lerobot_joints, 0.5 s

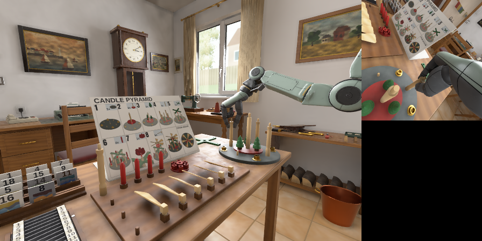R joints -12 13 99 27 -86 -44, 569 207 122, -1 0 -100, 50 86 -1, 3, tips 20 39 149, 23 68 150, 8 54 76, -14 51 67. Torso joints 696. Camera -105 724 273, 92 -35 -16, -35 -94 -1
{"j1.pos": -11.7, "j2.pos": 12.5, "j3.pos": 99.2, "j4.pos": 26.6, "j5.pos": -86.3, "j6.pos": -43.6, "grip.pos": 2, "thumb_x.pos": 20.5, "thumb_y.pos": 39.2, "thumb_z.pos": 148.6, "index_x.pos": 22.7, "index_y.pos": 67.8, "index_z.pos": 150.0, "middle_x.pos": 8.1, "middle_y.pos": 53.9, "middle_z.pos": 75.7, "ring_x.pos": -13.6, "ring_y.pos": 51.4, "ring_z.pos": 67.4, "t1.pos": 696.3}

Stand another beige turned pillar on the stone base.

{"j1.pos": -11.7, "j2.pos": 12.5, "j3.pos": 99.2, "j4.pos": 26.6, "j5.pos": -86.2, "j6.pos": -43.6, "grip.pos": 5, "thumb_x.pos": 20.8, "thumb_y.pos": 36.7, "thumb_z.pos": 148.7, "index_x.pos": 22.5, "index_y.pos": 70.4, "index_z.pos": 150.4, "middle_x.pos": 8.1, "middle_y.pos": 54.0, "middle_z.pos": 76.3, "ring_x.pos": -13.5, "ring_y.pos": 50.5, "ring_z.pos": 68.0, "t1.pos": 696.3}
